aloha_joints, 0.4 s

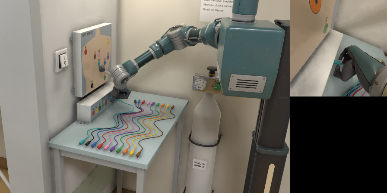R joints 71 57 -104 82 -137 79 -25, 550 -449 33, 31 -9 -95, -25 -97 1, 10, tips 17 29 106, 18 65 108, 7 43 73, -10 40 64, -21 39 56. Torso joints 749. Base. Camera 222 1074 656, 11 -93 -36, -99 -13 4
[1.243, 0.991, -1.818, 1.438, -2.385, 1.381, -0.444, 0.10, 0.017, 0.029, 0.106, 0.018, 0.065, 0.108, 0.007, 0.043, 0.073, -0.010, 0.040, 0.064, -0.021, 0.039, 0.056, 0.749, 0.000, 0.000, 0.000]

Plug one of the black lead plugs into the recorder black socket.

[1.273, 1.045, -1.804, 1.537, -2.372, 1.458, -0.419, 0.22, 0.016, 0.020, 0.107, 0.017, 0.074, 0.108, 0.007, 0.044, 0.074, -0.010, 0.040, 0.066, -0.021, 0.039, 0.058, 0.749, 0.000, 0.000, 0.000]
